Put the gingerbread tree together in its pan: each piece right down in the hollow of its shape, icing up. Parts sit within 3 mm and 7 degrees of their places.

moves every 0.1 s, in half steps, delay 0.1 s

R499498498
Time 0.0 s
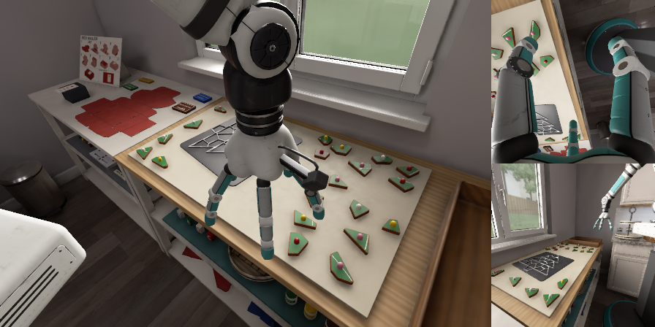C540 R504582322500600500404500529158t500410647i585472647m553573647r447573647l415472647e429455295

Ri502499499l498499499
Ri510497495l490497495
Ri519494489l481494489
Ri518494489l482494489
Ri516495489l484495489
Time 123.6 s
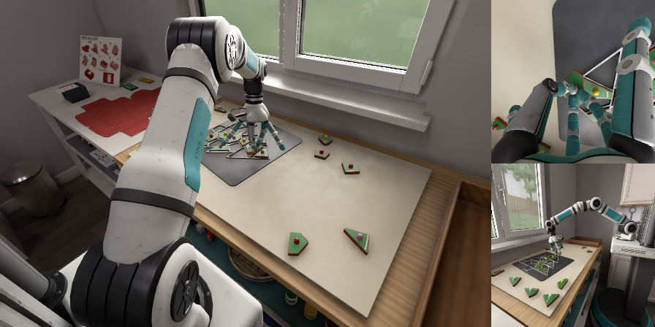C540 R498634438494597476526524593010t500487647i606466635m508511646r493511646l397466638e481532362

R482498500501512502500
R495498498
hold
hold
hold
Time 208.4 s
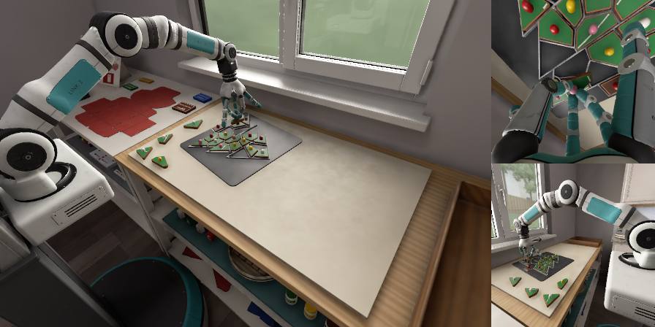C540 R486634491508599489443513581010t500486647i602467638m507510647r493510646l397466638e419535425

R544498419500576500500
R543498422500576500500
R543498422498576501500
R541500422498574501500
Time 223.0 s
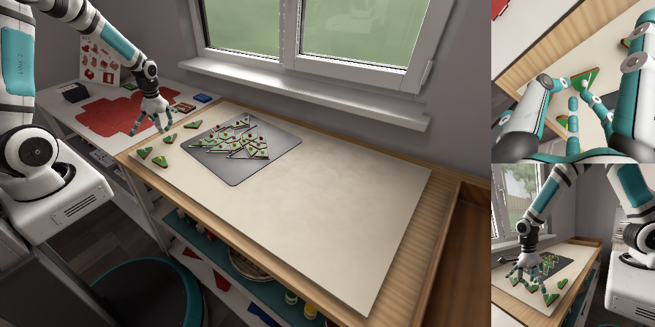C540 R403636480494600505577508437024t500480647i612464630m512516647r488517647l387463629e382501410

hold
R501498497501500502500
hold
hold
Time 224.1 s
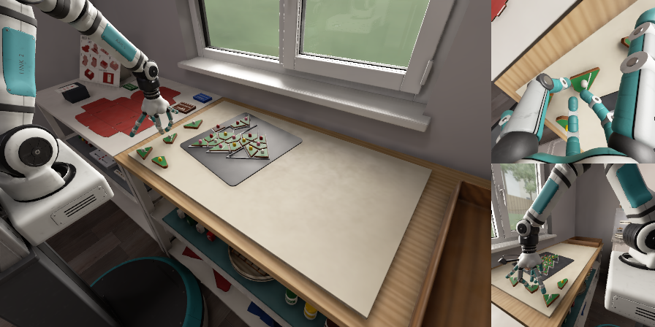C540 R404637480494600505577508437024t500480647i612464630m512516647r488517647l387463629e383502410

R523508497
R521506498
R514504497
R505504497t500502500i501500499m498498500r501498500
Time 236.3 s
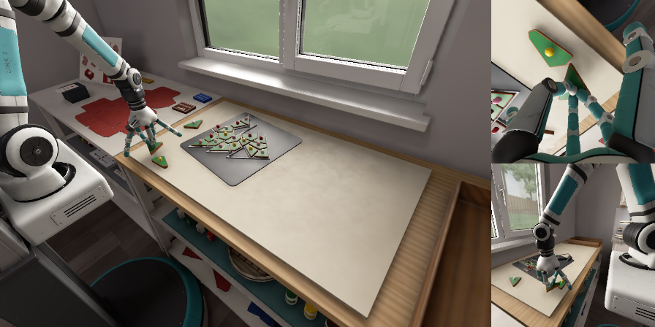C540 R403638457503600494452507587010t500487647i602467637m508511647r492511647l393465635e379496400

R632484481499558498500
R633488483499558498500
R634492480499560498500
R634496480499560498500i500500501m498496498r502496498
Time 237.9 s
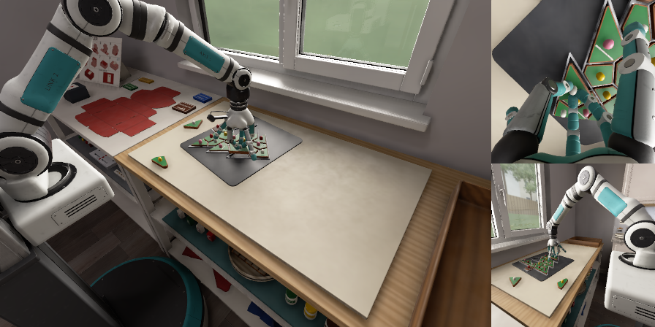C540 R487639446494600495571508570010t500486647i602467638m507510647r492511647l393465635e421517403

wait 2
R497498499
hold
R497498499
Rr503498498
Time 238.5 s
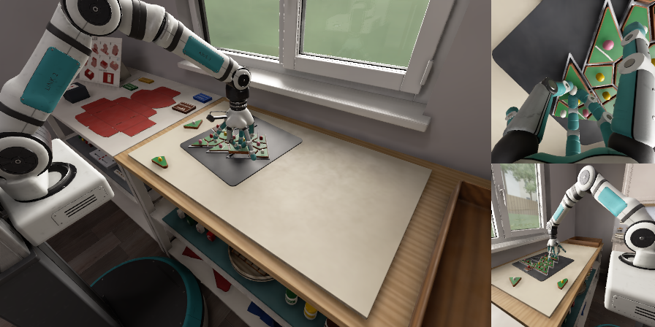C540 R487639446495600495571508570010t500486647i602467638m507510647r492511647l393465635e421517403

hold
hold
hold
hold
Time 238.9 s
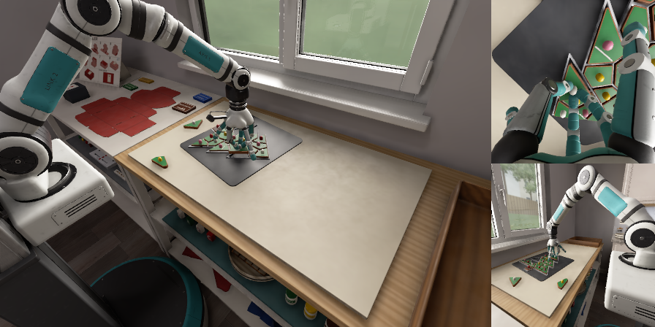C540 R487639446495600495571508570010t500486647i602467638m508510647r493511646l393465635e421517403

hold
R499504498499500503500
R501510497
R501514497499500503500
R499512498
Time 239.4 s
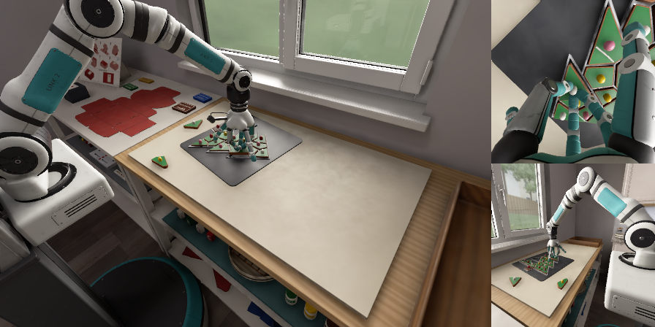C540 R487641446493600494571509570010t500486647i602467638m508510647r493511646l393465635e422519404

R499510498
R499508498
R499506498t500503498r501497498
R500506500
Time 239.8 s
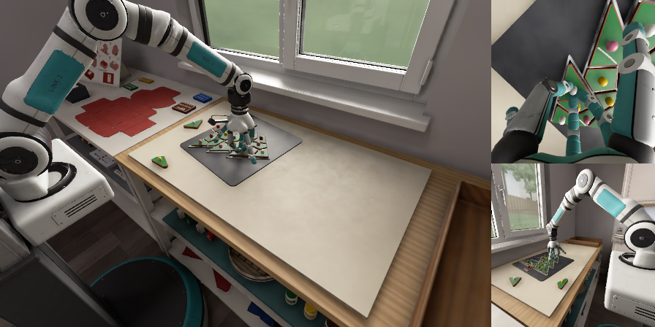C540 R487644446493600494571509570010t500486647i602467638m508510647r493511646l393465635e423520405

R500504500
R499502498
hold
R499500498
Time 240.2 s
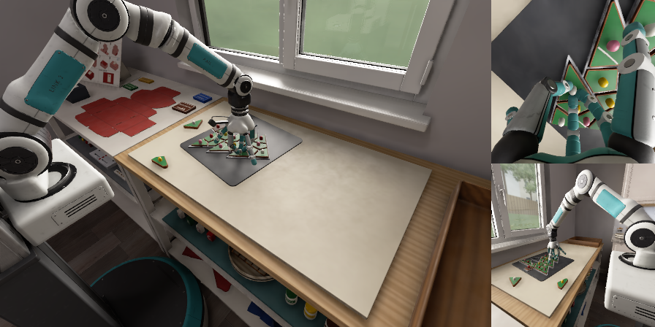C540 R487645446493600494571509570010t500486647i602467638m507510646r492510646l393465635e423521405

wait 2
Rt500502499m499499499r501499499
R499498498t500501500m500500501r500501500
Rt500499500m500501500
Rm501501500r499501500
Rt500499500
R499498498t500498500m501502500r499501500
R499494498t500495500i501500499m504505500r497504500
R499492498i506498496m505507500l497499497
R499486498i508497493m504505500l496499496
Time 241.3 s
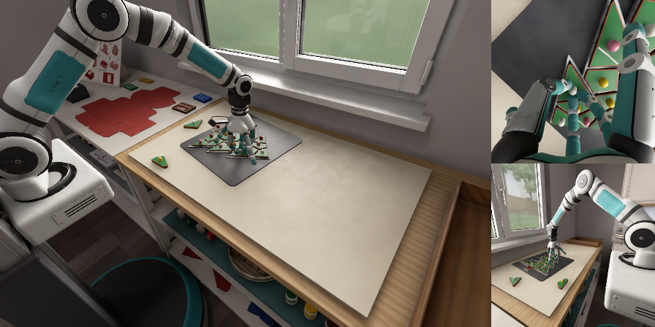C540 R487644446493600494571509570018t500481647i602467638m510513646r490513646l393465635e423520405

R497480499i508497493m502502501r498502501
R493476499i506498495l494498494
R483474498l493498493
R458476497500502500500i502499498
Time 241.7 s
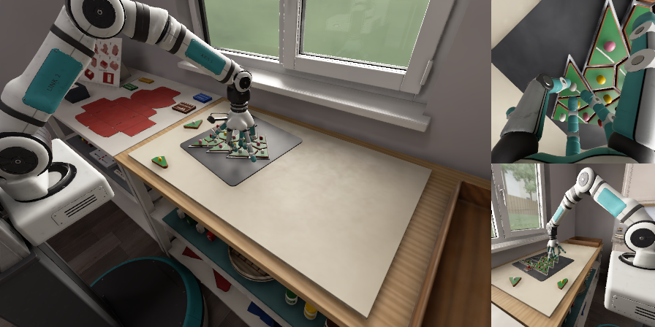C540 R486641446493600494571509570024t500480647i611464631m512517647r488516647l393465634e422518404

R430480496
R404482493l496499496
R388486493i503499497
R381490492500502500500
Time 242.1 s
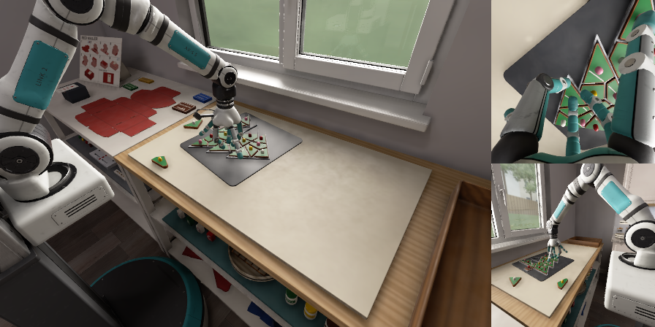C540 R472636445493600494571509570024t500480647i610464632m512517647r488516647l391465632e412510401

R381494492
R381496492
R381498492500502500500
R381500492
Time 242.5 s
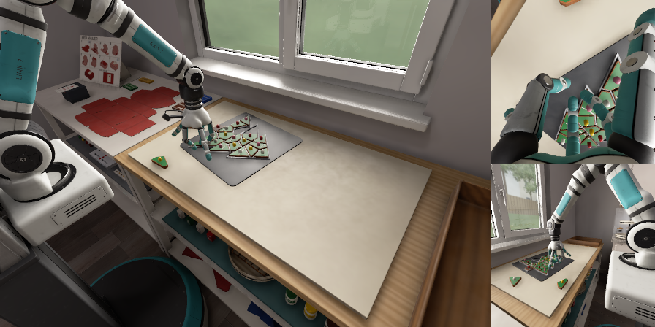C540 R446635444494600494572509569024t500480647i612463630m512517647r488516647l391465632e398501398

R385500492
R397502493
R410506492
R431510493501502502500
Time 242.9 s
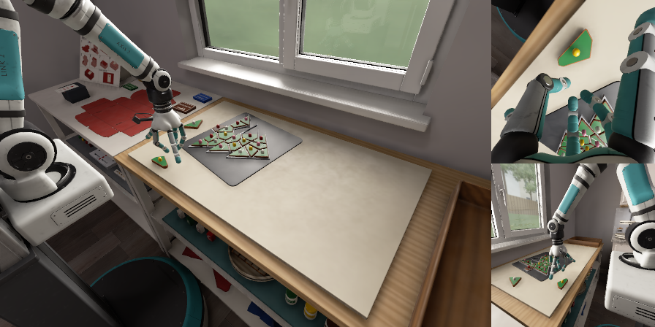C540 R421636443495600494573508568024t500480647i612463630m512517647r488516647l391465632e386495393

R453510495
R474506498
R490504498
R496502497
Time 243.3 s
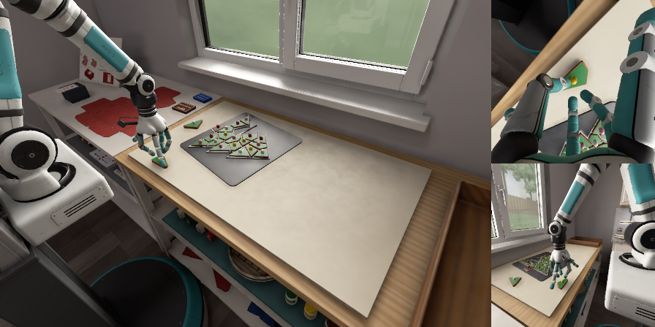C540 R409638442494600494573508568024t500480647i612463630m512517647r488516647l391465632e382494393

hold
hold
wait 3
R504498498
hold
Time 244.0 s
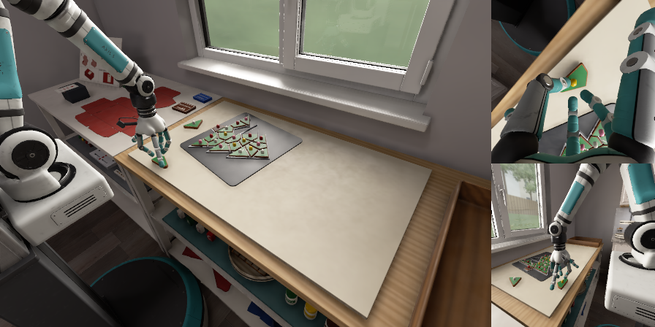C540 R409638442494600494573508568024t500480647i612463630m512517647r488516647l391465632e382494393

hold
hold
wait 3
R500514496t500502500i501500499m499499500r501500500
R498528496502500499500t500505498i499500500m497497498r502497498l498499498
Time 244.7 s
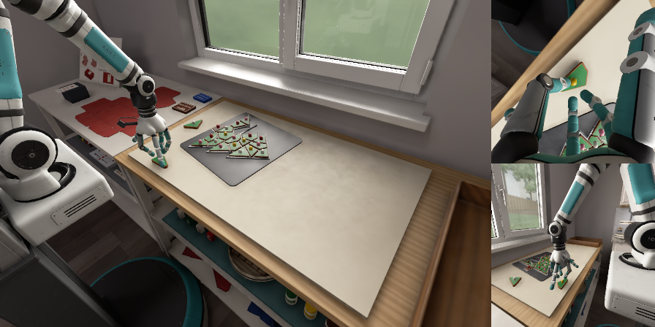C540 R410638442494600495573508568024t500480647i612463630m512517647r488516647l391465632e382494393

R499532498t500502500i501500499m499498500r501499500l496499497
R501526497t500502499m499499499r501499499
R501518497t500502499i501500499m499498499r501499499l499499499
R501510497t500502500i503499497m498498500r501499500l498499498
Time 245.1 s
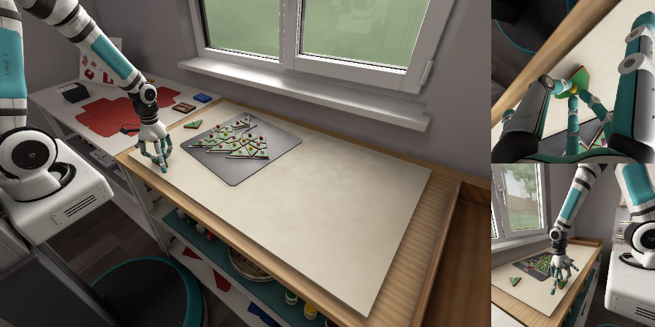C540 R409645442494600495573508568018t500483646i610464632m510514646r490514646l388464630e385497398

R501506497t500504501m498497501r502498501
Rl499500499
R499502498t500499500m498497501r502498501
R499504498m497497500r502497500
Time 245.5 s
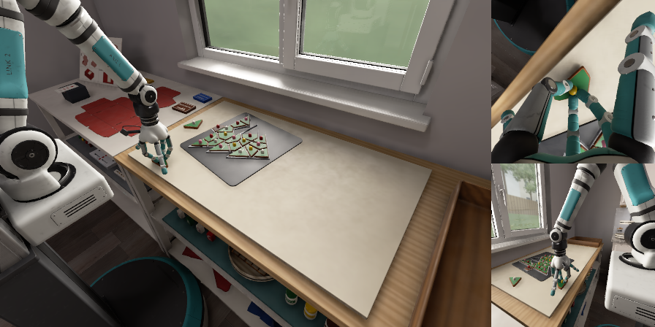C540 R409646442494600495573507568013t500485647i610464632m508511646r491512646l388464630e385497398

Rm497496500r502497500
Rm500501501r503497501
R499500494r503497501
R500494496498498501500t500504498m498499499r501500499
R504486498498496501500t500505498i500500499m497497498r500499498l501500501
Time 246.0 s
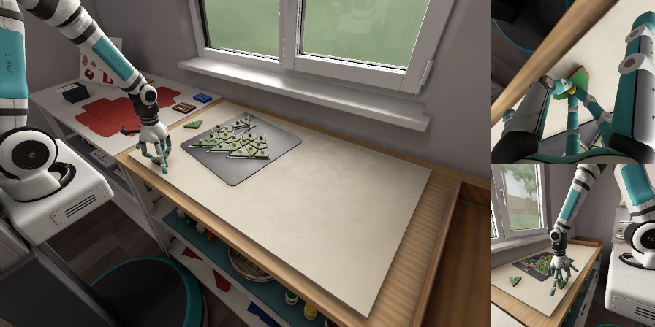C540 R410646442494600495573507568010t500483647i610464632m508509647r494508647l389464631e385497398

R513476507500494500500t500505498i499500501r501498498l502501502
R534470518500482500500i498501501r502497498l503501503
R558466533500470500500i499500500
R580470546500460500500i499500500l502501502
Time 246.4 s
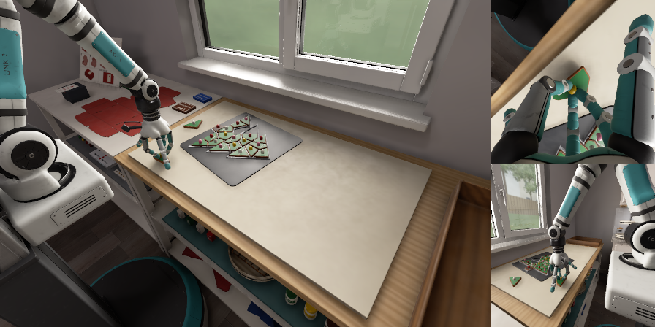C540 R415641445495600494565508575009t500484646i607465634m506509647r493509646l391465633e386497397

R594474555500452500500i495501503
R600480558500448500500
R601484560500446500500
R601488560501446497500
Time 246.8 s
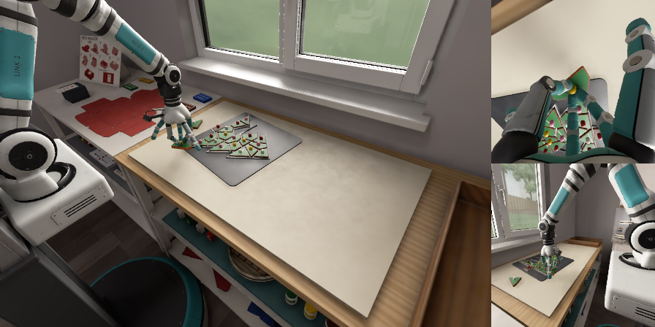C540 R435636457497600492534508594009t500484647i603466637m506509647r493509646l393466634e395503405

R598492559501448497500
R598494559502448499500
R600498558502448499500
R600498558501448497500
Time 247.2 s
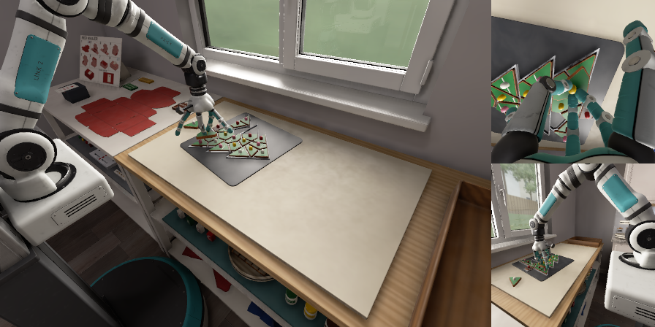C540 R455634470499600492499508600009t500484646i602466637m506509647r493509646l393466634e403510412

R596498558501448497500
R588502551502454499500
R577508544502460499500
R558514533501470497500
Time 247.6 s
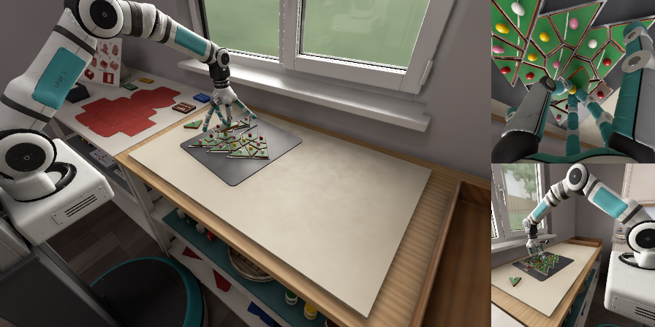C540 R478635483503600493459508591009t500484646i602466637m506509647r493509646l393466634e416528421

R539518523501478497500
R522516511502488499500i500501501m499497499r501496498l501500501
R509510504502494499500
R503504501
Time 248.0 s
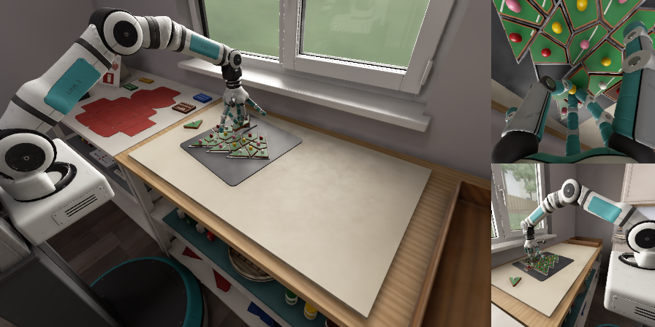C540 R485639488504600493447508584009t500484647i602466637m506509647r493509646l393466634e419534424

hold
hold
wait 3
R499496498
hold
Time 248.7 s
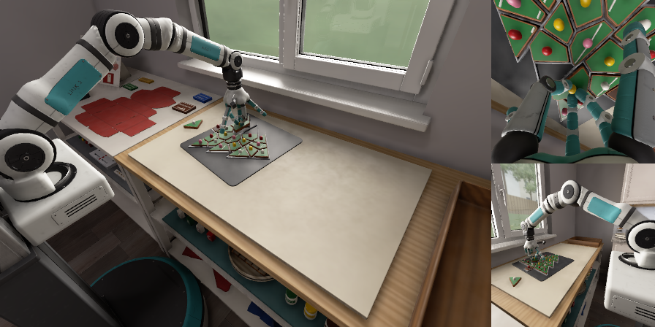C540 R486639488505600494446508584009t500484647i602467638m507509647r492508646l393466635e419534424

hold
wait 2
Rt500503499r503497498
hold
hold
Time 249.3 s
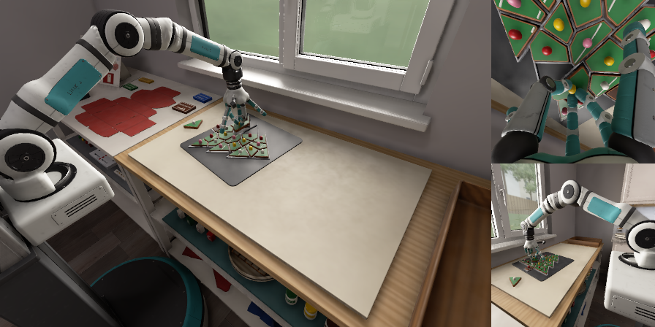C540 R486639489505600494446508584009t500484647i602467638m507509647r493508646l393466635e419534424

R499504498497498504500
R498510501495494507500
R500514500
R500512500
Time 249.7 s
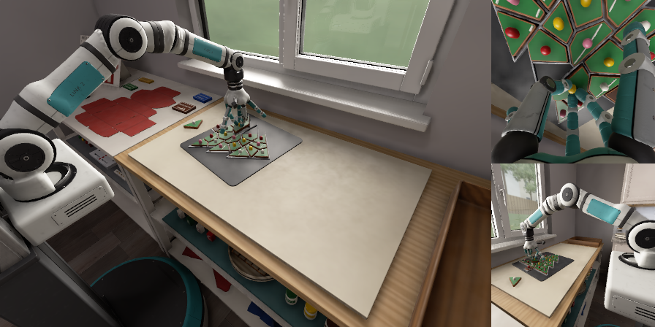C540 R486641489501600491443508582009t500484647i602467638m507509647r493508646l393466635e421538426

R501510497500500500500
R501508497
R501508497
R499506498
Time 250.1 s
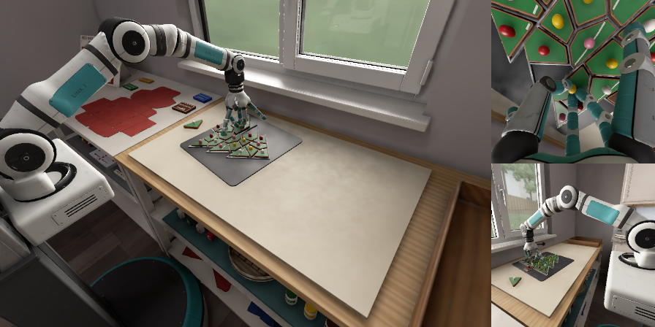C540 R486643489501600491443508582009t500484647i602467638m507508647r493508646l393466635e421539426

R499506498
hold
hold
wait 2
R498498496
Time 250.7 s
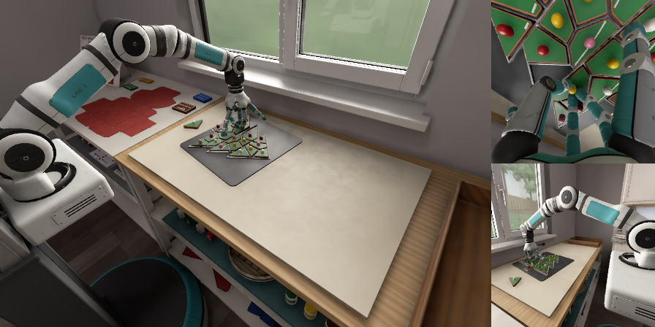C540 R486644489502600491443508582009t500484647i602467638m507508647r493508646l393466635e421540426

R495492496
R495490496
hold
R501498497t500504498m499497499r501497498
